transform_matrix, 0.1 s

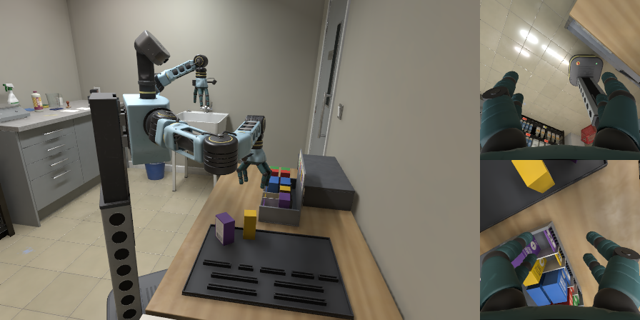R 383 -305 1010, -2 -11 -99, -55 83 -8, 74, tips 18 -45 131, 19 44 131, -19 44 131, -19 -45 131. L 381 359 1221, 0 0 -100, 0 -100 0, 112, tips 19 66 131, 19 -66 131, -19 -66 131, -19 66 131. Base. Camera -73 -1109 1431, 41 85 -34, 90 -42 4
right matrix: -0.832 -0.555 -0.018 0.383 -0.550 0.828 -0.113 -0.305 0.078 -0.084 -0.993 1.010; gripper: 0.074; thumb: 0.018 -0.045 0.131; index: 0.019 0.044 0.131; middle: -0.019 0.044 0.131; ring: -0.019 -0.045 0.131
left matrix: 1.000 0.000 -0.003 0.381 0.000 -1.000 -0.001 0.359 -0.003 0.001 -1.000 1.221; gripper: 0.112; thumb: 0.019 0.066 0.131; index: 0.019 -0.066 0.131; middle: -0.019 -0.066 0.131; ring: -0.019 0.066 0.131
base: 0.000 0.000 0.000

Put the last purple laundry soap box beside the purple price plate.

right matrix: -0.925 -0.360 -0.125 0.308 -0.350 0.932 -0.091 -0.350 0.149 -0.041 -0.988 0.997; thumb: 0.018 -0.046 0.131; index: 0.019 0.045 0.131; middle: -0.019 0.045 0.131; ring: -0.019 -0.046 0.131
left matrix: 1.000 0.001 -0.001 0.381 0.001 -1.000 0.000 0.360 -0.001 0.000 -1.000 1.221
